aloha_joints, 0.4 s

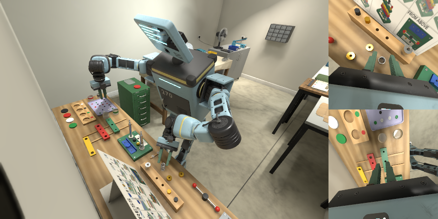R joints 109 68 -74 118 95 -103 -34, 416 -342 221, -1 -1 -100, -99 10 1, 15. L joints 119 36 -128 138 -144 91 -44, 416 217 70, 60 26 -76, 40 -92 0, 35. Torso joints 444. Base. Camera 804 539 761, -62 -54 -58, -68 73 5
[2.081, 0.634, -2.238, 2.402, -2.506, 1.594, -0.776, 0.32, 1.906, 1.187, -1.285, 2.056, 1.664, -1.806, -0.591, 0.14, 0.444, 0.000, 0.000, 0.000]

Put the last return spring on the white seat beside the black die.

[2.000, 0.602, -2.269, 2.346, -2.579, 1.590, -0.737, 0.32, 1.906, 1.187, -1.285, 2.057, 1.664, -1.806, -0.591, 0.14, 0.444, 0.000, 0.000, 0.000]
